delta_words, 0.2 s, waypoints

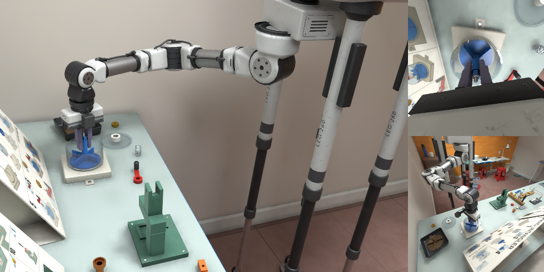R -310 654 1082, -1 100 0, 75 1 66, 17. Base. Camera 743, 4 48 88, 100 -8 0

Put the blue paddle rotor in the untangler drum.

R tipaway 0 open 29 B500500500
